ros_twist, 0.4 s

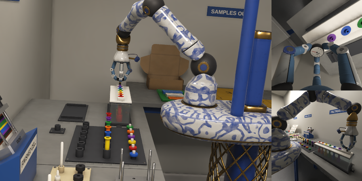R 404 -357 157, 0 -1 -100, 87 50 0, 32, tips 0 -23 145, 21 12 145, -21 13 145. Base. Camera 450 1569 512, -7 -98 -21, -100 5 7

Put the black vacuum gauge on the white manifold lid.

twist: {linear: {x: -0.001, y: 0.000, z: -0.025}, angular: {x: 0.00, y: 0.00, z: 0.00}}
gripper: {position: 0.017}
thumb: {thumb_x: 0.000, thumb_y: 0.000, thumb_z: -0.001}
index: {index_x: 0.000, index_y: 0.001, index_z: 0.002}
middle: {middle_x: -0.002, middle_y: 0.000, middle_z: 0.000}
cmd_vel: {linear: {x: 0.000, y: 0.000}, angular: {z: 0.000}}
